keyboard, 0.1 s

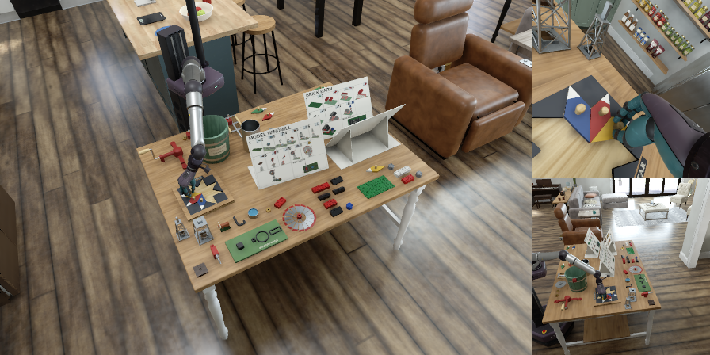R -484 1515 1348, 1 100 1, -73 1 -68, 9, tips 15 34 125, 24 58 126, 6 58 126, -10 41 63, -21 39 57. Base. Camera 1556, -4 72 69, 100 5 0

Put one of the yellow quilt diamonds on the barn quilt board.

> d6 r9 w6 q1 z25 thumb 0 -4 -1 index 0 5 0 middle 0 5 0 ring 0 0 2 little 0 0 2
